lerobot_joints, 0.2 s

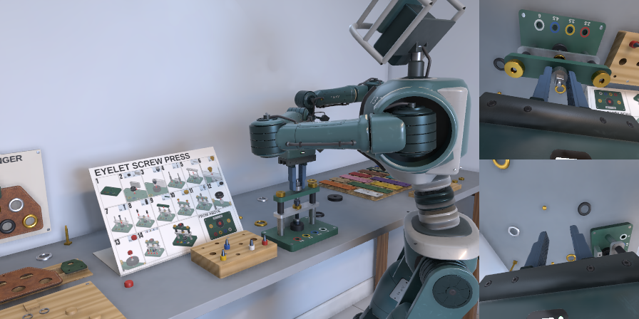R joints 114 79 -113 124 -86 89 -13, 351 -340 194, -1 -1 -100, -83 55 0, 37. L joints 86 1 -89 99 -94 91 57, 342 -85 162, 0 -1 -100, 65 76 0, 25. Torso joints 432. Base. Camera 134 1192 540, 28 -93 -22, -96 -29 -3
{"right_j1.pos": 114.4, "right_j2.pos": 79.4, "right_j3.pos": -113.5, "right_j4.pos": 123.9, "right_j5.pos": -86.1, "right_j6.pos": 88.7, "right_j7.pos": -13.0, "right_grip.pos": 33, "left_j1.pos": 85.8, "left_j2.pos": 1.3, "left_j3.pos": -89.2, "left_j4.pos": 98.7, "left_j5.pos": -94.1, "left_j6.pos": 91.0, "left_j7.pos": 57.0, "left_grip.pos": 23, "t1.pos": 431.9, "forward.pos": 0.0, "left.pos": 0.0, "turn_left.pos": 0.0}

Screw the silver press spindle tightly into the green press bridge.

{"right_j1.pos": 114.4, "right_j2.pos": 79.4, "right_j3.pos": -113.5, "right_j4.pos": 123.9, "right_j5.pos": -86.1, "right_j6.pos": 88.7, "right_j7.pos": -13.0, "right_grip.pos": 33, "left_j1.pos": 86.6, "left_j2.pos": 1.1, "left_j3.pos": -89.8, "left_j4.pos": 98.6, "left_j5.pos": -93.6, "left_j6.pos": 90.6, "left_j7.pos": 30.0, "left_grip.pos": 0, "t1.pos": 431.9, "forward.pos": -0.1, "left.pos": -0.1, "turn_left.pos": 0.0}
